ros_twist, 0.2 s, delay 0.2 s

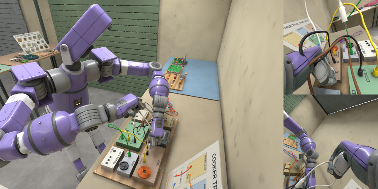R 491 66 308, 9 67 -73, 8 73 68, 0, tips 18 38 107, 19 51 108, 6 44 64, -10 42 57. L 493 141 59, -10 -23 -97, -76 65 -8, 14, tips 17 -27 106, 17 -68 108, 6 -44 74, -10 -40 66. Base. Camera 868 -306 694, -60 62 -50, 71 70 1

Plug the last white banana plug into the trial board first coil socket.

right_twist: {linear: {x: -0.002, y: 0.086, z: 0.011}, angular: {x: -0.03, y: 0.03, z: -0.27}}
right_gripper: {position: 0.000}
right_thumb: {thumb_x: 0.000, thumb_y: 0.000, thumb_z: 0.000}
right_index: {index_x: 0.000, index_y: 0.000, index_z: 0.000}
right_middle: {middle_x: 0.000, middle_y: 0.000, middle_z: 0.000}
right_ring: {ring_x: 0.000, ring_y: 0.000, ring_z: 0.000}
left_twist: {linear: {x: 0.089, y: 0.069, z: 0.067}, angular: {x: 0.00, y: 0.00, z: 0.00}}
left_gripper: {position: 0.014}
left_thumb: {thumb_x: 0.000, thumb_y: 0.000, thumb_z: 0.000}
left_index: {index_x: 0.000, index_y: 0.000, index_z: 0.000}
left_middle: {middle_x: 0.000, middle_y: 0.000, middle_z: 0.000}
left_ring: {ring_x: 0.000, ring_y: 0.000, ring_z: 0.000}
cmd_vel: {linear: {x: 0.000, y: 0.000}, angular: {z: 0.00}}
